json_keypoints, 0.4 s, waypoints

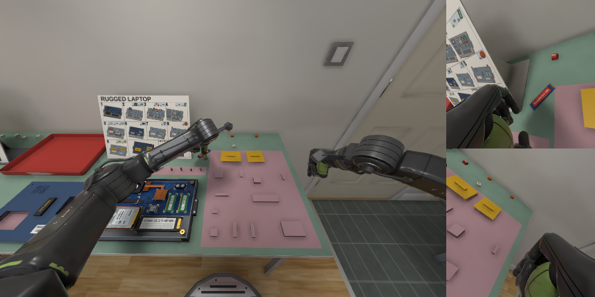R 431 -306 908, -1 1 -100, 100 -1 -1, 0, tips 21 44 80, 17 46 124, 6 43 75, -10 41 66, -23 39 59. L 588 100 847, -2 2 -100, -83 -56 1, 18, tips 17 -23 106, 17 -70 108, 6 -43 74, -10 -40 66, -21 -39 60. Base. Head 0 42. Camera 106 -2 1322, 74 0 -67, 0 -100 0
{"right": {"points": [432.3, -306.7, 1028.3, 421.4, -305.9, 908.4, 441.4, -306.1, 908.3], "thumb": [21.1, 44.1, 80.2], "index": [17.4, 46.3, 124.0], "middle": [6.0, 43.4, 74.6], "ring": [-10.3, 40.7, 66.2], "little": [-22.5, 38.6, 59.4]}, "left": {"points": [590.1, 98.1, 967.0, 572.0, 89.2, 847.2, 603.8, 110.7, 847.0], "thumb": [16.7, -23.2, 106.2], "index": [17.0, -69.7, 107.6], "middle": [6.3, -43.5, 74.4], "ring": [-9.9, -40.4, 66.2], "little": [-21.3, -39.4, 59.6]}, "base": [0.0, 0.0, 0.000], "head": [0.000, 0.734]}

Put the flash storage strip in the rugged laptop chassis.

{"right": {"points": [431.9, -307.0, 1028.0, 421.0, -306.2, 908.0, 441.0, -306.4, 907.9], "thumb": [21.5, 44.3, 81.0], "index": [17.0, 48.2, 124.8], "middle": [6.1, 43.6, 74.6], "ring": [-10.3, 40.0, 66.8], "little": [-22.5, 38.4, 60.1]}, "left": {"points": [659.4, 99.2, 941.4, 646.6, 88.6, 821.3, 671.5, 112.4, 821.5], "thumb": [16.8, -24.7, 105.8], "index": [17.0, -67.0, 106.3], "middle": [6.3, -43.5, 72.8], "ring": [-9.9, -40.4, 64.7], "little": [-21.4, -39.1, 59.0]}, "base": [0.1, -0.1, 0.000]}
